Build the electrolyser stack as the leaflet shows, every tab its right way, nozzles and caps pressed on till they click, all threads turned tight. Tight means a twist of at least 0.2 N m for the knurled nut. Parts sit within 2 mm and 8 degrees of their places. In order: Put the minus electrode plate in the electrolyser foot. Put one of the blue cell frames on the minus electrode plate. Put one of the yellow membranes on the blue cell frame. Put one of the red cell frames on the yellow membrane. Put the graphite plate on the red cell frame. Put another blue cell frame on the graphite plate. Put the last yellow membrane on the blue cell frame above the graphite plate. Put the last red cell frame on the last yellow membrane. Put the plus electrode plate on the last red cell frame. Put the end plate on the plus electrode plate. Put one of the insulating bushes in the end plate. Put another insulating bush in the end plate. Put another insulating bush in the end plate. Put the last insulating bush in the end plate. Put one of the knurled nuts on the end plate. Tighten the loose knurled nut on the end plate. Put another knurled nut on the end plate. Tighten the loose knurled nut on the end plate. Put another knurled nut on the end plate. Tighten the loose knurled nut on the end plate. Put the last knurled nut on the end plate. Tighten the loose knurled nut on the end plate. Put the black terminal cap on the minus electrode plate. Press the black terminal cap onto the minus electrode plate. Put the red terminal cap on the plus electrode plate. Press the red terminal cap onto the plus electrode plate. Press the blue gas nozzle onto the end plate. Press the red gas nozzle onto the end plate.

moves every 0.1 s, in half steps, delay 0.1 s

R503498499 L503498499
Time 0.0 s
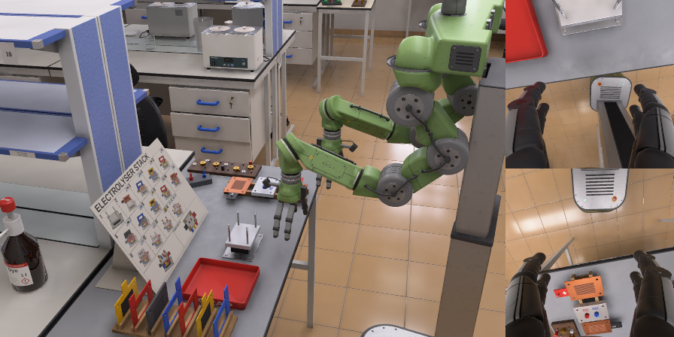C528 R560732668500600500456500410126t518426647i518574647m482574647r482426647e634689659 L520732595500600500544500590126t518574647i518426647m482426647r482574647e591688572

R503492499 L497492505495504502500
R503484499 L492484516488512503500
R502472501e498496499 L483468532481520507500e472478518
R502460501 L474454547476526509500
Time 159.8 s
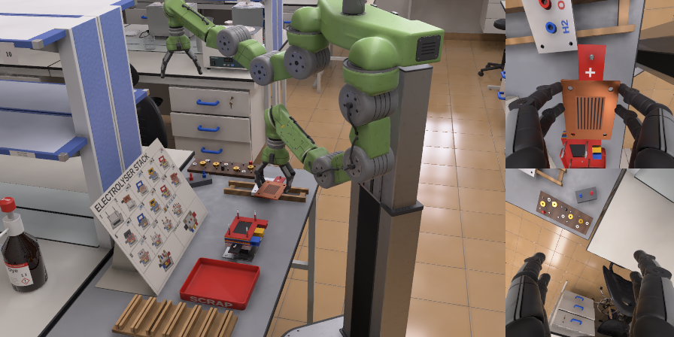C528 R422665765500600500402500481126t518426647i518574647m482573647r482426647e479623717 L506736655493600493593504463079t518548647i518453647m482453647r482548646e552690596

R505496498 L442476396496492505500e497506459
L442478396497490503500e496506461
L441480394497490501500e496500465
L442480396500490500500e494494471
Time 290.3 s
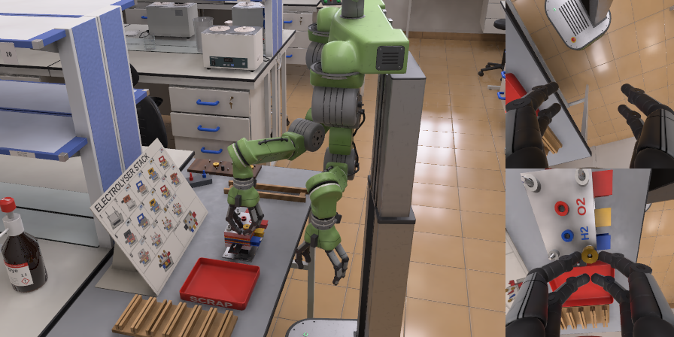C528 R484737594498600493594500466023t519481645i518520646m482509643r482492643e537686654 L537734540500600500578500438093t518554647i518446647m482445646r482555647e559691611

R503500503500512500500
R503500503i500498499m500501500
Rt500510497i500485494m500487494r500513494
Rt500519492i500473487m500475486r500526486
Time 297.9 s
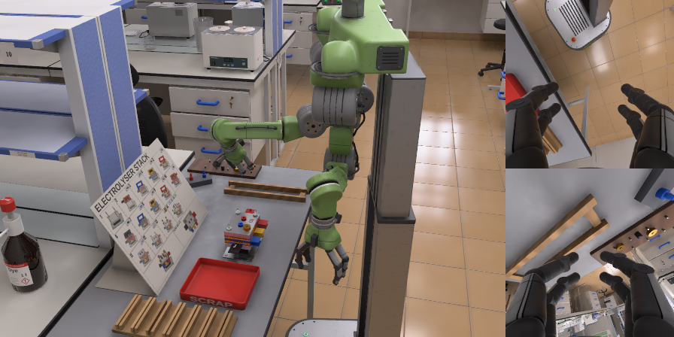C528 R479740704523584549439473575031t518476646i518523646m482523646r482476646e543683675 L537734540500600500578500438093t518554647i518446647m482445646r482555647e559691611

R497510549496564518500
R497510549495564520500
R496510547494562522500
R496510547494562522500
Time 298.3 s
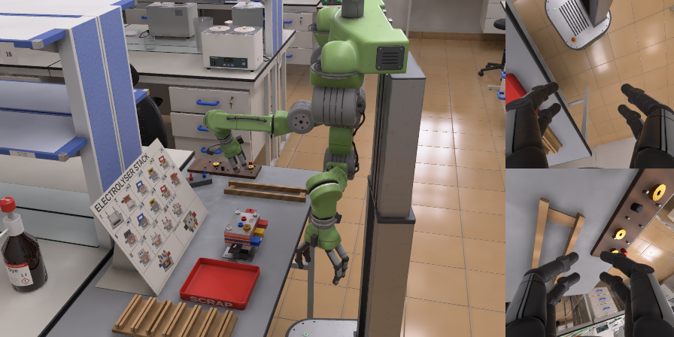C528 R478743716531590530491471595031t518476646i518523646m482523646r482476646e534680680 L537734540500600500578500438093t518554647i518446647m482445646r482555647e559691611

R497510545494562523500
R498510543493562525500
R497510540493560525500
R497510540491560524500
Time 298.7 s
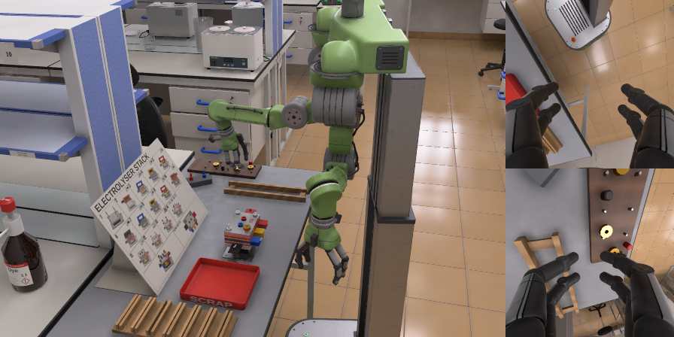C528 R477746725524596512539479590031t518476646i518523646m482523646r482476646e532678686 L537734540500600500578500438093t518554647i518446647m482445646r482555647e559691611

R498512539491560524500
R497512536491560524500e510506520
R499512530492554523500e513508515
R499508522494540517500e511506510
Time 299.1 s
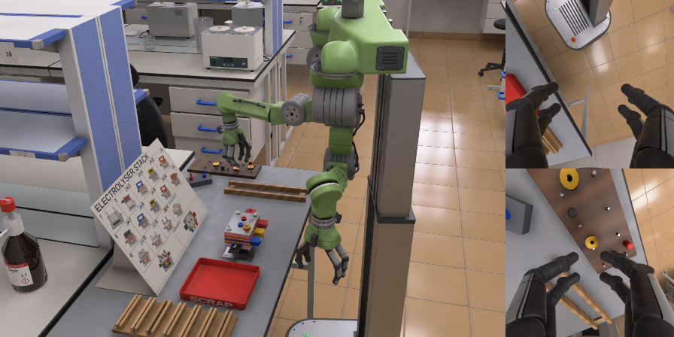C528 R476749731511599498573493568031t518476646i518523646m482523646r482476646e533678690 L537734540500600500578500438093t518554647i518446647m482445646r482555647e559691611

R500504513497526512500e508502506
Re504502502
hold
hold
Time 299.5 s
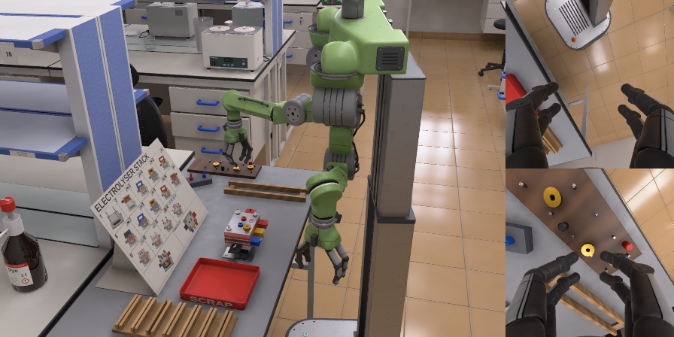C528 R476750734504600494583500556031t518476646i518523646m482523646r482476646e534679692 L537734540500600500578500438093t518554647i518446647m482445646r482555647e559691611

hold
hold
R502498496
hold
hold
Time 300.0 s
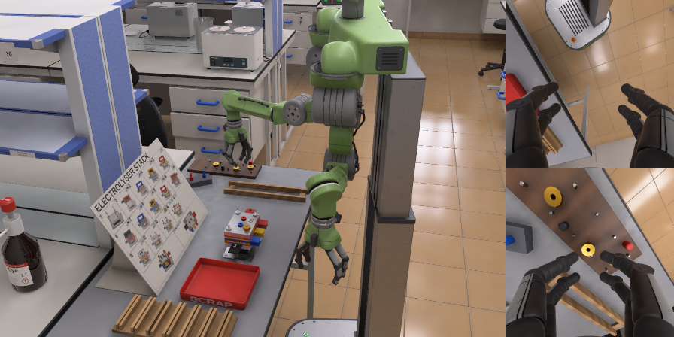C528 R476750734504600495583500556031t518476646i518523646m482523646r482476646e535679691 L537734540500600500578500438093t518554647i518446647m482445646r482555647e559691611

hold
R503498499498486499500
R503498499498472499500
R505498498498454499500
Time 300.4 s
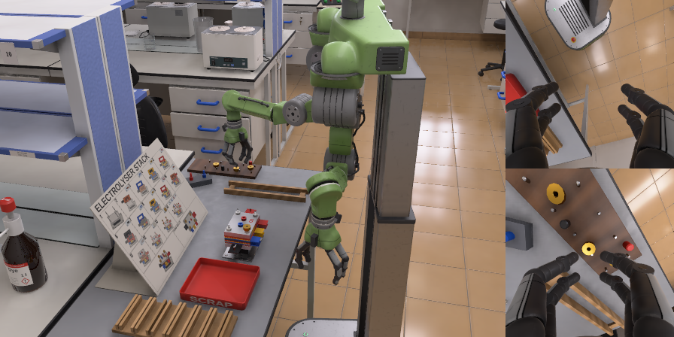C528 R476750734505600494577500564031t518476646i518523646m482523646r482476646e534679691 L537734540500600500578500438093t518554647i518446647m482445646r482555647e559691611

R506500496498442499500
R507498499496436498500
R506498501496434500500
R505498503497432501500
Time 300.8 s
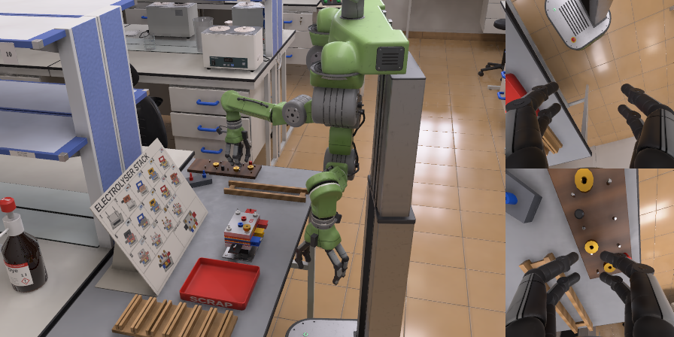C528 R477750734508600495546501589031t518476646i518523646m482523646r482476646e534680691 L537734540500600500578500438093t518554647i518446647m482445646r482555647e559691611

R505498503498434499500
R503498503498434499500
R502498505497434501500
R502498505499432502500
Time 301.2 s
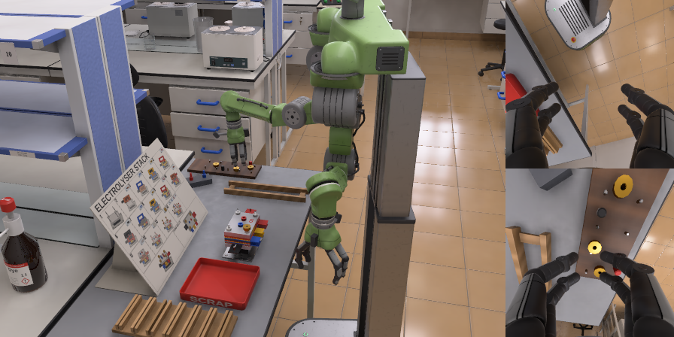C528 R477750735510599497499503600031t518476646i518523646m482523646r482476646e534682691 L537734540500600500578500438093t518554647i518446647m482445646r482555647e559691611

R501498507500434500500
R501500507500434500500
R498498508499434502500
R499500506497434501500
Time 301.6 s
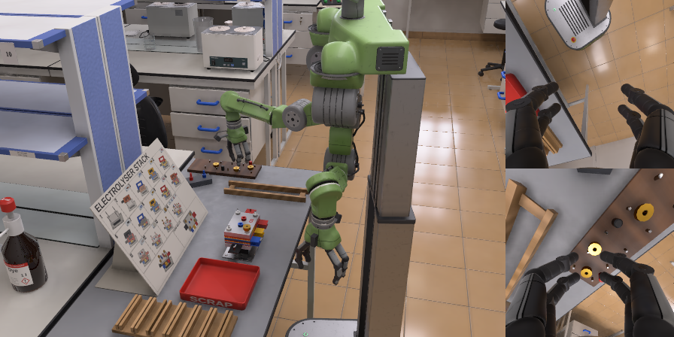C528 R477750737509600502446503584031t518476646i518523646m482523646r482476646e534685691 L537734540500600500578500438093t518554647i518446647m482445646r482555647e559691611

R497498507500434500500
R494498508500432500500
R492498507499432502500
R492498507499434502500
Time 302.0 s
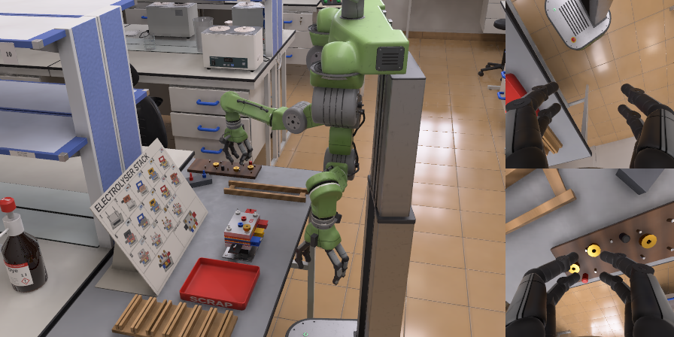C528 R476750738507600505416504554031t518476646i518523646m482523646r482476646e534686691 L537734540500600500578500438093t518554647i518446647m482445646r482555647e559691611

R492500507499434502500
R491500505501434503500
R491500505500434504500
R492500503498434504500
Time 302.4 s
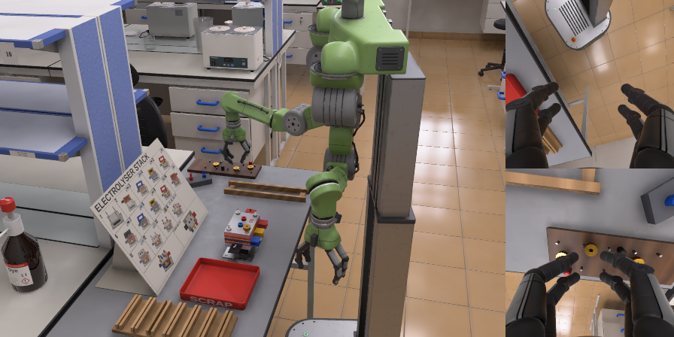C528 R474750740503600507400502507031t518476646i518523646m482523646r482476646e534688691 L537734540500600500578500438093t518554647i518446647m482445646r482555647e559691611

R492500503499438502500
R493500501501450503500
R496500500499464502500
R498498499499482502500
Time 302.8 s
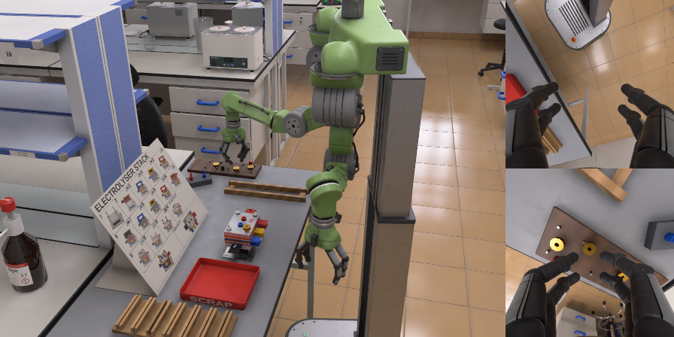C528 R472750741498600507406500467031t518476646i518523646m482523646r482476646e535690691 L537734540500600500578500438093t518554647i518446647m482445646r482555647e559691611

hold
hold
R503500499500500500500
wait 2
R501510498502508501500e501490498 Le501490503
